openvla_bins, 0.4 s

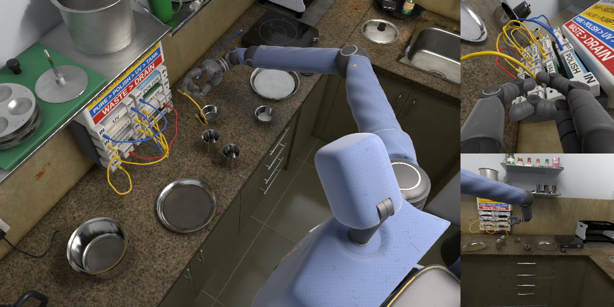R -190 -265 1659, -81 57 -12, -46 -75 -47, 0, tips 0 -14 171, 15 6 173, -15 -25 119. Base. Camera 1502, 0 -55 -83

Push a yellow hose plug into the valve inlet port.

111 127 132 126 115 126 0 128 128 128 128 128 128 128 128 128 128 128 128
